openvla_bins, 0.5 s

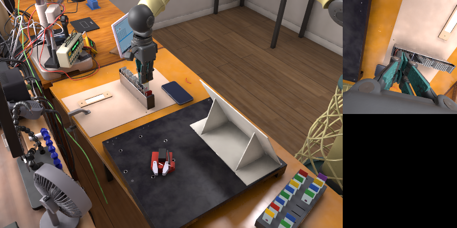R -95 -137 1178, 1 74 67, -58 -54 61, 0. Base. Camera 824, -1 -74 -67

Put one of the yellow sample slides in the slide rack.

128 144 142 128 128 128 0 128 128 128
